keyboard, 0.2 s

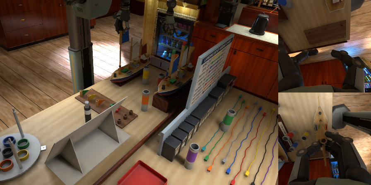R -80 499 1433, -7 100 6, -79 -9 60, 0, tips 0 -12 144, 23 10 147, 0 5 146, -23 4 147. L 274 585 1715, 0 100 0, -56 0 83, 32, tips 0 26 129, 23 -103 129, 0 -24 131, -23 -103 129. Base. Camera 1726, 4 57 82, 100 -7 0

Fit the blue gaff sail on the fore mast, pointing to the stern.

R> d1 f4
